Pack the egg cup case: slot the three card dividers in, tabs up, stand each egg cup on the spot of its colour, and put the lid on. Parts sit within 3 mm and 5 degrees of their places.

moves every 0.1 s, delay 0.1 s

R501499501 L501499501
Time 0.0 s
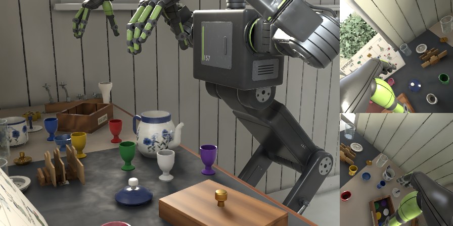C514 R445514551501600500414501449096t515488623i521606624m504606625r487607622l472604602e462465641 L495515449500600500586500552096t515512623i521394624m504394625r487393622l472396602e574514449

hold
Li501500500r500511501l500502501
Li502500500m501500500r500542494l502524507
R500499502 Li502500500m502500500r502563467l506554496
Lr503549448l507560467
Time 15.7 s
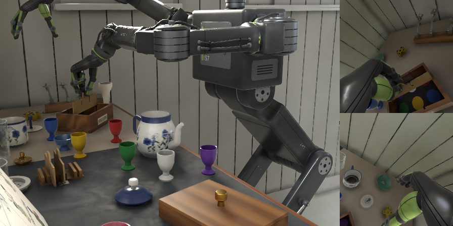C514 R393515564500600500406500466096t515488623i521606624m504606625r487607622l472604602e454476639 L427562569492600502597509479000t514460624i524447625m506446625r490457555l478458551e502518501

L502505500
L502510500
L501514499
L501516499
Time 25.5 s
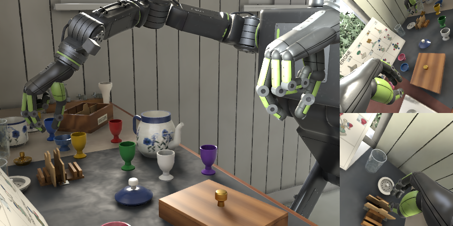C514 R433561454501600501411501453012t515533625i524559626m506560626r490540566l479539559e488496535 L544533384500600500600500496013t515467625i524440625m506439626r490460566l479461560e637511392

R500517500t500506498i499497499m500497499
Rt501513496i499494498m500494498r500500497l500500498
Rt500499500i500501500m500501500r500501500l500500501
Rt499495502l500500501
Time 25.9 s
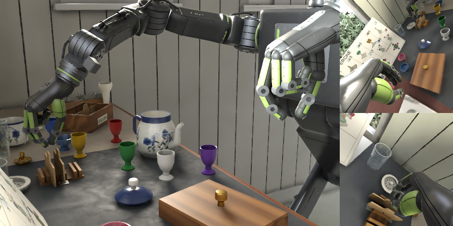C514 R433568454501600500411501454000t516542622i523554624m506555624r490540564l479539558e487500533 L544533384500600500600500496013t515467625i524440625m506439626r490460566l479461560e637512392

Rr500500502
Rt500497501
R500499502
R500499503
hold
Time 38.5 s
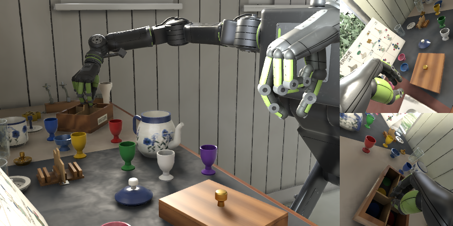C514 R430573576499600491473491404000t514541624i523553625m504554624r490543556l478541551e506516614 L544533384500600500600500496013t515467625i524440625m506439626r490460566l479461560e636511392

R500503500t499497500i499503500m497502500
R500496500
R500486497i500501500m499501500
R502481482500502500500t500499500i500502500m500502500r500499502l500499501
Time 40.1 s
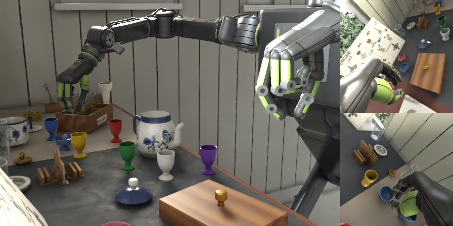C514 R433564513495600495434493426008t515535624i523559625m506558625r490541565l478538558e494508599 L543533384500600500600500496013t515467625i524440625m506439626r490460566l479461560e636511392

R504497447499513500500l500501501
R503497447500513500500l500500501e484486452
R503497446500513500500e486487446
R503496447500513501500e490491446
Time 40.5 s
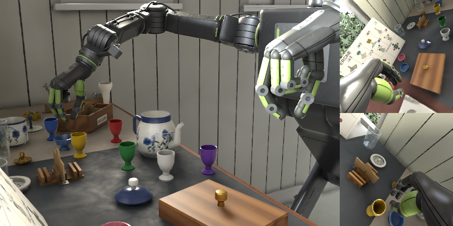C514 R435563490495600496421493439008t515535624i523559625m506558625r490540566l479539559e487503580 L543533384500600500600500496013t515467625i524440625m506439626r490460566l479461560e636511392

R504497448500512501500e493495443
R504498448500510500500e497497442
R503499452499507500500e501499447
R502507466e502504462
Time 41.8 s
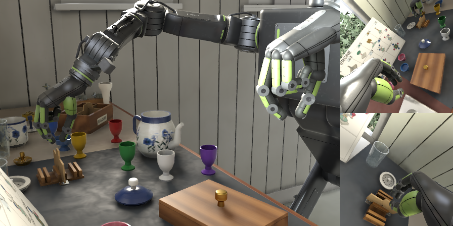C514 R437567459494600497412493454009t515535624i523559625m506558625r490540566l479539560e484502544 L544533384500600500600500496013t515467625i524440625m506439626r490460566l479461560e637511392

R499511502
R500513502
R501512501
R501509501
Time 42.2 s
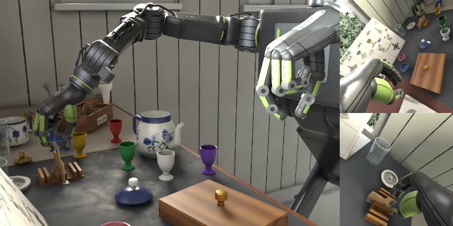C514 R436572459494600497411493454012t515533624i524560625m506560625r490540566l479539560e484505544 L544533384500600500600500496013t515467625i524440625m506439626r490460566l479461560e637511392

R500505501
hold
R501500501
R501499501
hold
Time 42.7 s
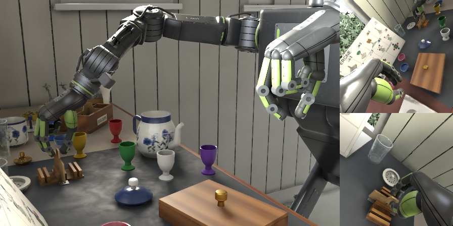C514 R436575459494600497412493454012t515533624i524560625m506560625r490540566l479539560e484506543 L544533384500600500600500496013t515467625i524440625m506439626r490460566l479461560e637511392

hold
hold
R500499502
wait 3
Rt500504500i500495500m500496500
hold
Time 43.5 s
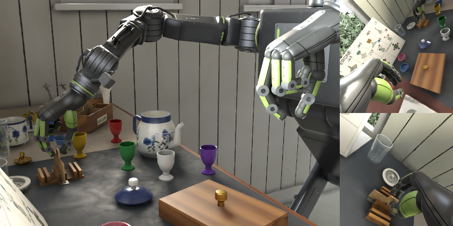C514 R436575459494600497412493454012t515533624i524560625m506560625r490540566l479539560e484506544 L544533384500600500600500496013t515467625i524440625m506439626r490460566l479461560e637511392

Rt500504500i499495500m500496500
Rt500504500i499495500m500496500
Ri500495500m500496500
Rt500499500i500497500m500495500
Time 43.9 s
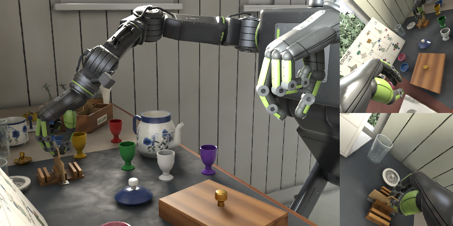C514 R436575459494600497412493454002t515538624i524554626m506555625r490540566l479539560e484507544 L544533384500600500600500496013t515467625i524440625m506439626r490460566l479461560e637511392

Rt501506498i499497499m500498499r500500499
Rt502514495i498495497m500497497r500500497l500500498
Rt502520492i498493496m499495496l501500497
Rt502518493i498492496m499493496r500500497
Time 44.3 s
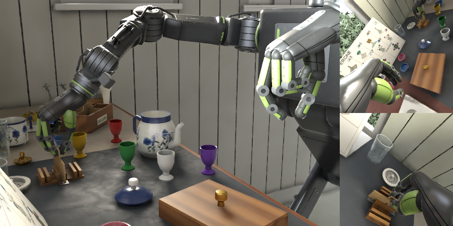C514 R436575459494600497412493454000t515539624i523553625m506554625r490540564l479539558e484506544 L544533384500600500600500496013t515467625i524440625m506439626r490460566l479461560e637511392

R501495501i498491497r500500497l501501497
R501488501t502516494m500492496r500500497
R500479502r500500497l500500498
R500471502i498491496r500501497l500500498
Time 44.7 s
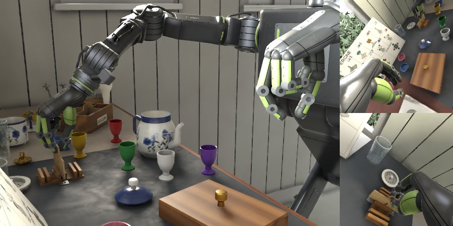C514 R436572459494600497411493454000t515540624i523553626m506553625r490540561l479540555e484506544 L544533384500600500600500496013t515467625i524440625m506439626r490460566l479461560e637511392

R501469501501500499500e503485500
R501471501r500501498l500501498e503485498
R501479501500500500500
R501490501
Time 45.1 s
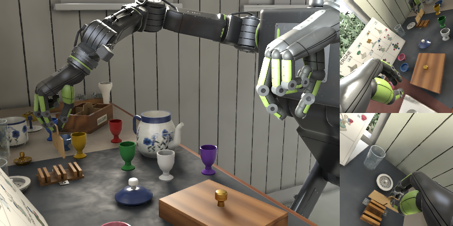C514 R436560460494600498411494454000t515540624i523553625m506553625r490541558l479540552e485500545 L544533384500600500600500496013t515467625i524440625m506439626r490460566l479461560e637511392

R500497501r500501499l500501499
R500499501
hold
R501497508500502500500r499501499
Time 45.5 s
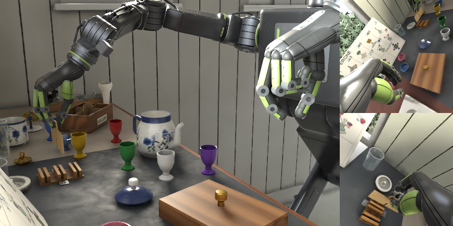C514 R436558459494600497411493454000t515540624i523553625m506553625r490542557l478541551e485499545 L544533384500600500600500496013t515467625i524440625m506439626r490460566l479461560e637511392

R499492520500505500500
R498490529500509500500
R498492531500514500500
R498496529500517500500
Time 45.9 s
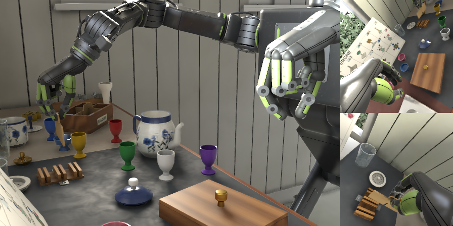C514 R435556468494600498407493463000t515540624i523553625m506553625r490542556l478541551e485497551 L544533384500600500600500496013t515467625i524440625m506439626r490460566l479461560e637511392

R498497526500518501500e502493508
R499498525500518501500
R499498525501518500500
R499499525501518500500
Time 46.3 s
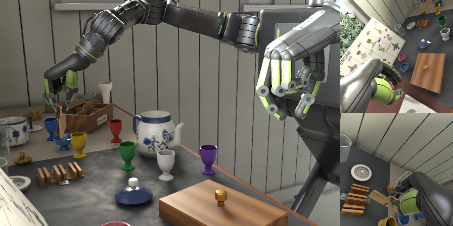C514 R434555479492600499401492489000t515540624i523553625m506553625r490542556l478541551e485495555 L544533384500600500600500496013t515467625i524440625m506439626r490460566l479461560e637511392

R499499525500518500500
R498499525500518500500
R498498525500518500500
R499498525500518500500e501496501
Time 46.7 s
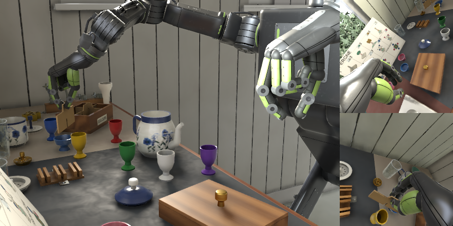C514 R433555490492600502402492517000t515540624i523553625m506553625r490542556l478541551e485494558 L544533384500600500600500496013t515467625i524440625m506439626r490460566l479461560e637511392

R499499525501518500500
R499499524501518500500
R499499525500518500500
R499499525500518500500
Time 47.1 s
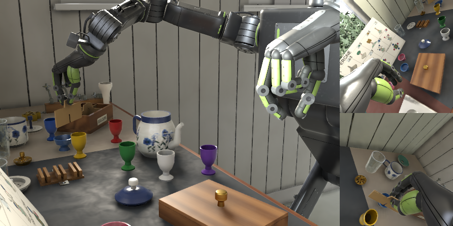C514 R432554500493600504410492543000t515540624i523553625m506553625r490542556l478541551e485493559 L544533384500600500600500496013t515467625i524440625m506439626r490460566l479461560e637511392

R498499525500518500500
R498499525501518500500
R499499525501518500500
R499499525500518500500e500500501
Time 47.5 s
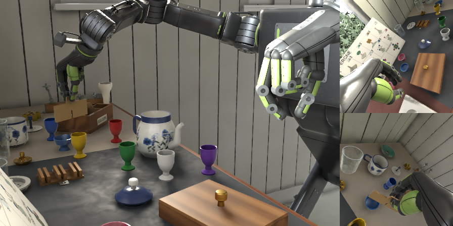C514 R431554511494600506425491565000t515540624i523553625m506553625r490542556l478541551e485494561 L544533384500600500600500496013t515467625i524440625m506439626r490460566l479461560e637511392

R499498525500518500500e500499501
R499498525500518500500
R498499524500518500500
R498499524500518500500
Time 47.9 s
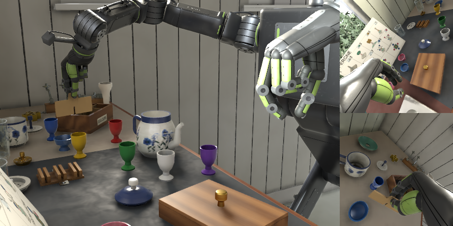C514 R430554522496600507445491583000t515540624i523553625m506553625r490542556l478541551e485494562 L544533384500600500600500496013t515467625i524440625m506439626r490460566l479461560e637511392

R499498525501518501500
R499498525501518501500
R499499525500518500500
R499499525500518500500
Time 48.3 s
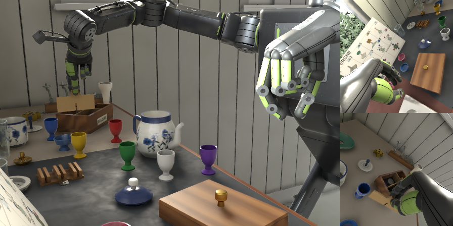C514 R429554532497600509470490595000t515540624i523553625m506553625r490542556l478541551e485496564 L544533384500600500600500496013t515467625i524440625m506439626r490460566l479461560e637511392

R499499525500518500500
R498498524500518500500e500502499
R498499524500518500500e500502499
R499498525501517501500e499503500
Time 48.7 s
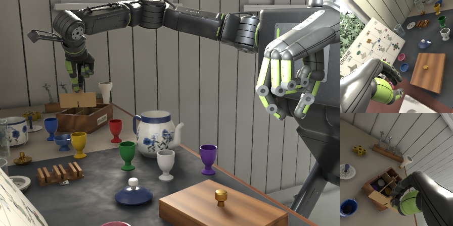C514 R428554543500600509497491600000t515540624i523553625m506553625r490542556l478541551e485498565 L544533384500600500600500496013t515467625i524440625m506439626r490460566l479461560e637511392

R499498526501518500500e500504500
R498499529500517500500e500504502
R498499535500515500500e501504508
R499503534500510500500e501502510
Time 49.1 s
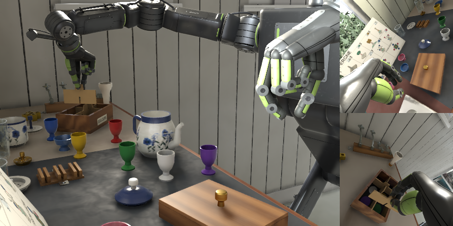C514 R427554555502600510523490597000t515540624i523553625m506553625r490542556l478541551e484499566 L544533384500600500600500496013t515467625i524440625m506439626r490460566l479461560e637511392

R499510523500505500500e500506507
R500511511e500506504
hold
R501500501
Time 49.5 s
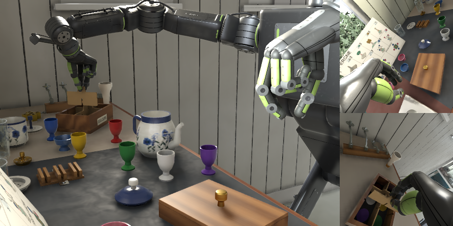C514 R426557564503600510530490595000t515540624i523553625m506553625r490542556l478541551e485501570 L543533384500600500600500496013t515467625i524440625m506439626r490460566l479461560e637511392

R501498500
hold
R500502499500500501500
R499508496
R499511496500499501500
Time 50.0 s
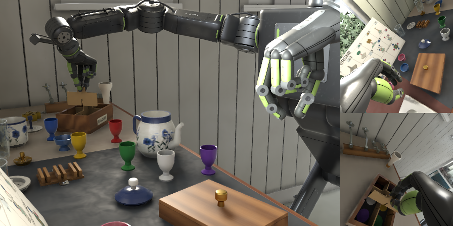C514 R426558564502600510530490595000t515540624i523553625m506553625r490542556l478541551e485501570 L544533384500600500600500496013t515467625i524440625m506439626r490460566l479461560e637511392

R500509499
R501505502
R502503502
R502502502
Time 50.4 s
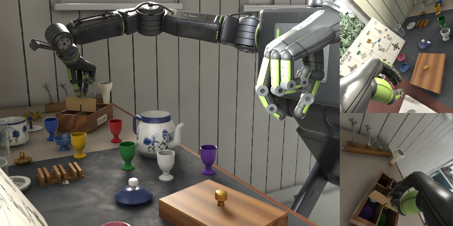C514 R426562563501600510529490595000t515540624i523553625m506553625r490542556l478541551e484503569 L543533384500600500600500496013t515467625i524440625m506439626r490460566l479461560e637511392

hold
hold
R501499500
hold
R501501500501500500500t503524489i497488495m499488494r500501500
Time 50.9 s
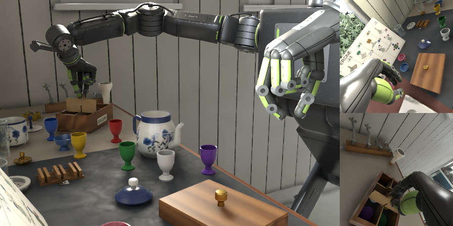C514 R426563563501600510529490595000t515540624i523553625m506553625r490542556l478541551e484504569 L544533384500600500600500496013t515467625i524440625m506439626r490460566l479461560e637511392

R501504499503500499500t504528486i497486493m499486492
R501509499t504529486i497485493
R501515499
R501519500i496486494m504488494
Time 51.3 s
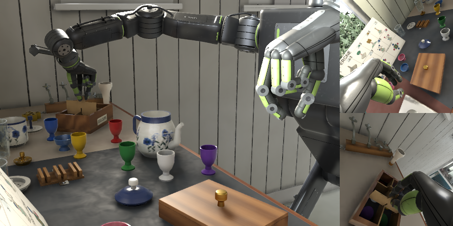C514 R426566563502599512529488595000t514540624i524552625m501552624r490543556l478541551e484505567 L544533384500600500600500496013t515467625i524440625m506439626r490460566l479461560e637511392

R501521501500500500500
R501518501
R501513501m498486492r500500499
R501508501
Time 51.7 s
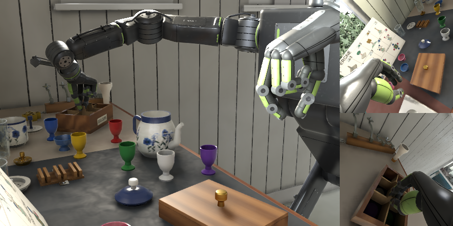C514 R426573563502599513529487595000t516540624i525552625m508553625r490543556l478541551e483509566 L544533384500600500600500496013t515467625i524440625m506439626r490460566l479461560e637511392

R501506501
hold
hold
R502504501t502515494i497493497m503493497
R502502501t499500500i500499500m500499500
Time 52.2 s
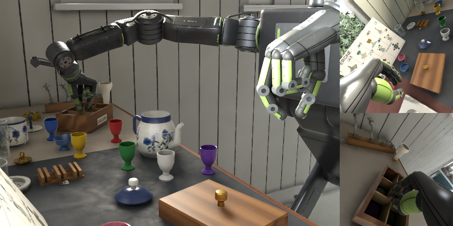C514 R426574563502599513529487595000t515540623i525552625m501553624r490543556l478541551e483510566 L544533384500600500600500496013t515467625i524440625m506439626r490460566l479461560e636511392

Rt500498500i500502500m499502500
R501501501t500497500i501503500m498503500
R501496501
R501489501i500503500r500500501
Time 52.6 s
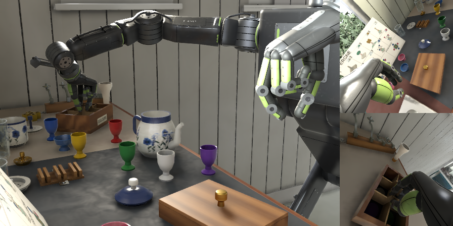C514 R426574563502599512529487595003t515538623i526555625m501555625r490543556l478541551e483510566 L543533384500600500600500496013t515467625i524440625m506439626r490460566l479461560e636511392

R501478501i499503500m502500500r500499502l500499502e501488500
R502471500m504501500r500499504l500499503
R502472500m504502500r500497504
R501478500t500499501i499501500r500499506l501499505
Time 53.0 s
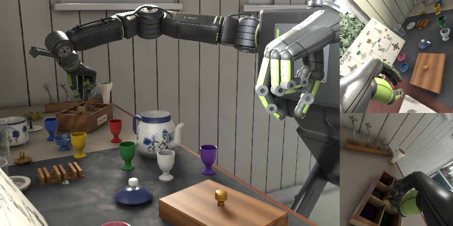C514 R426565563502599512529488595006t515536624i525558625m503557625r490542559l478540553e484505567 L544533384500600500600500496013t515467625i524440625m506439626r490460566l479461560e637512392

R501487500m502501501
Rr500501503l501499504
R501499501r500500502l500500502
hold
Rl500500501
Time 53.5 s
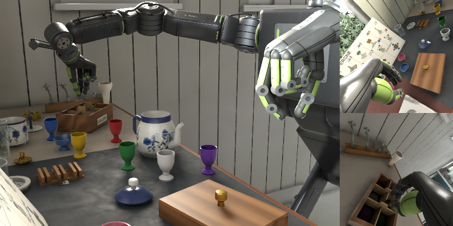C514 R426560563502599512529487595008t515535625i524559625m506558626r490541565l479539559e484503568 L543533384500600500600500496013t515467625i524440625m506439626r490460566l479461560e636512392

Rt500495501i500507502m500498497
Rt500481502i499522503m499488485
Rt500465501i495535501m499483466
Rt501463498i492536496m501490458r500500501
Rt500472496i493524495m501500468
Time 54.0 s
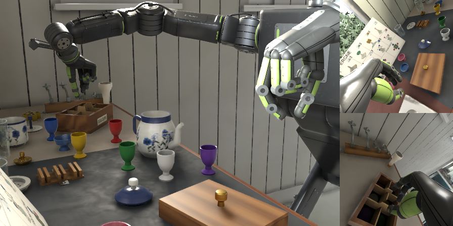C514 R426561563502599512529487595032t515516627i522582629m505544607r490540565l478539560e484503568 L543533384500600500600500496013t515467625i524440625m506439626r490460566l479461560e636512392

Rm501503485
hold
Rm500500499
R501498498t500510501i499494502
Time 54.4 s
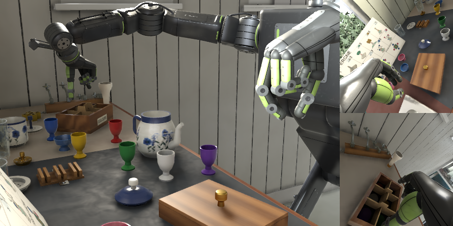C514 R426561563502599512529487595071t515489623i516606624m506544575r490540566l478539560e484503568 L543533384500600500600500496013t515467625i524440625m506439626r490460566l479461560e636512392

R503498487500497500500t500516502i499488502
R506499474499493500500t500515501i500488501
R508499467499489500500t500511500i500489500
R508498466498485499500t500510500i500490500
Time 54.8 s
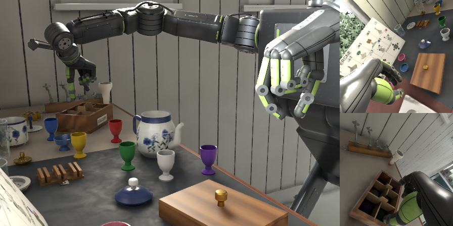C514 R426560559502599512526488596054t515501625i515596626m506544575r490540566l478539560e484503566 L543533384500600500600500496013t515467625i524440625m506439626r490460566l479461560e637512392

R507498466498483499500t500505500i500489500e501491492
R507498467498483499500t500504500i500491500
R507499467498483499500t500503500i500496500
R507499466498482499500i500498500
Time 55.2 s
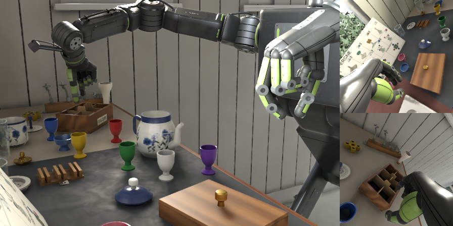C514 R430560542500599510500490599036t515511625i515581626m506544575r490540566l478539560e484499563 L544533384500600500600500496013t515467625i524440625m506439626r490460566l479461560e637511392

R507499467497482500500t500498500
R507498467497483500500t501504499i501493499m500500499r500500499l500500499
R507498467498483499500t500500499i500499500r500499500l501500500
R507499467498483499500t500501500r500499500e501495486
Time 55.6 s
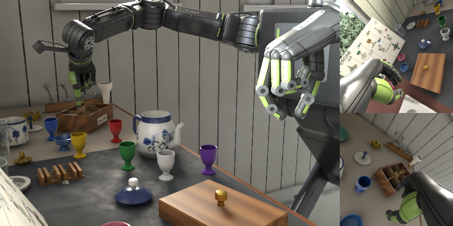C514 R433560527499600506474494596033t515513625i515577625m506544575r490540566l478539559e484498560 L544533384500600500600500496013t515467625i524440625m506439626r490460566l479461560e637511392

R507500467498483499500r500500501e501495486
R507499467498483499500e501497487
R507500467498482499500i500501500e501498487
R507500467498483499500e501500487
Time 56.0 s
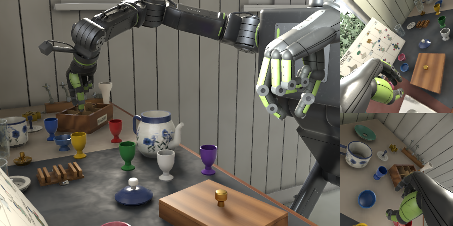C514 R436560512500600504450496587032t515514624i515578626m506544574r490540567l479539560e485496554 L544533384500600500600500496013t515467625i524440625m506439626r490460566l479461560e637511392

R507500464497485500500r500500499e501500483
R507502464498487500500e502500479
R505509474499492500500
R503514486
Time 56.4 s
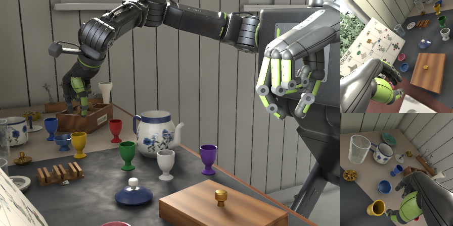C514 R439561496500600501431499573032t515514625i515579626m506544574r490540566l479539560e485496547 L544533384500600500600500496013t515467625i524440625m506439626r490460566l479461560e637511392

R501511495
hold
hold
hold
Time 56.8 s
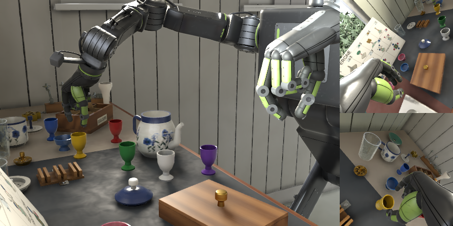C514 R439566492500600501430499571032t515514625i515579626m506544574r490540566l479539560e485498543 L544533384500600500600500496013t515467625i524440625m506439626r490460566l479461560e637511392

R501507502
R501515504
R501516504
R500513502499500500500
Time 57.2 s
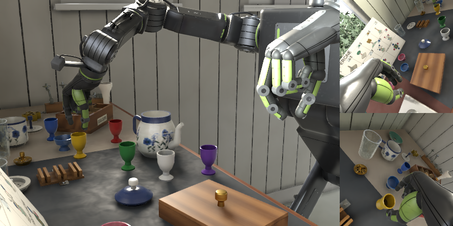C514 R440569493500600501430500571032t515514625i515579626m506544574r490540566l479539560e485500544 L544533384500600500600500496013t515467625i524440625m506439626r490460566l479461560e637511392

R501510501
R501508501
hold
hold
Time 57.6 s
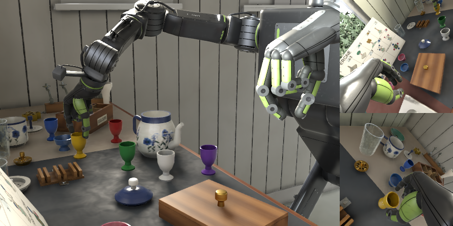C514 R440574493500600500430500571032t515514625i515579626m506544574r490540566l479539560e484502544 L544533384500600500600500496013t515467625i524440625m506439626r490460566l479461560e637511392

R500499501
hold
Rt500505500i500495500
hold
Rt500505500i500494500
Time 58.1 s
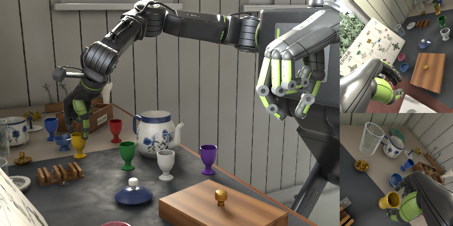C514 R440574493500600500430500571029t515516625i515576626m506544574r490540566l479539560e484503544 L544533384500600500600500496013t515467625i524440625m506439626r490460566l479461560e637511392

Rt500504500i500494500
Rt500504500i500494500
Rt500501500i500498500
Rt500505499i500494499r500500499l500500499
